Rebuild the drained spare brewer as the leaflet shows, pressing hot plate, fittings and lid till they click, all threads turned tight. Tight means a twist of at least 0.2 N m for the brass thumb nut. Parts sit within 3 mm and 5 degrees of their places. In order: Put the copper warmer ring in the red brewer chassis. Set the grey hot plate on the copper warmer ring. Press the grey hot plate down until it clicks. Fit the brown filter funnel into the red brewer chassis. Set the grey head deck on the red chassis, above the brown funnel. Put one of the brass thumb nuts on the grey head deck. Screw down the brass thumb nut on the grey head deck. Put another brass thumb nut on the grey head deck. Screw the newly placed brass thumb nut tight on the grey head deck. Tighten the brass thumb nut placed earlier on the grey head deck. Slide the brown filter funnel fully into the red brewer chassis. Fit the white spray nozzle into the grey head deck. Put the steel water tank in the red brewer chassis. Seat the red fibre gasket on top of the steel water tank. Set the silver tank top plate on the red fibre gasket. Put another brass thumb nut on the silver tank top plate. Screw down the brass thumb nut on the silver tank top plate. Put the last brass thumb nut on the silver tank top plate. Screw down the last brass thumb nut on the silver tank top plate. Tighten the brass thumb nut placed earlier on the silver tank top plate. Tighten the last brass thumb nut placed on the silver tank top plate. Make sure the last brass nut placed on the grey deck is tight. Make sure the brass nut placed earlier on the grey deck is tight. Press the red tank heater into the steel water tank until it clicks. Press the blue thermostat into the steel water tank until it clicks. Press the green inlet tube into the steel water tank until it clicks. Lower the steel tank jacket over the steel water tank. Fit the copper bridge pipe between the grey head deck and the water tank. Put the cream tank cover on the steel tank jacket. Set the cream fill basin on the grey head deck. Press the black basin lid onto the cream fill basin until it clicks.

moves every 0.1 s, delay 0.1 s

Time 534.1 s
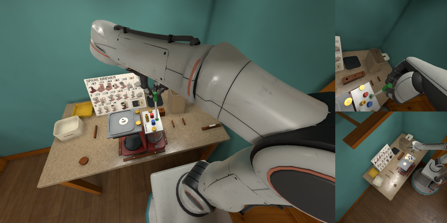C550 R488596358500600500572500570009t522550676i535580678m509581678r485561579l469560572e543531261

hold
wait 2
R500501499501500500500
R499503499
R499504499501500500500
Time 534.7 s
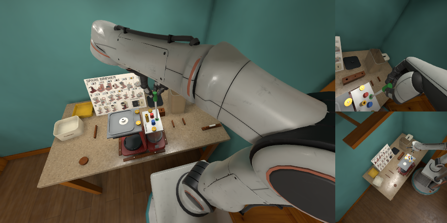C550 R488596359500600500572500570009t522550676i535580678m509581678r485561579l469560572e543531261

R500505499501500500500
R500504499
R501504500
R501505500
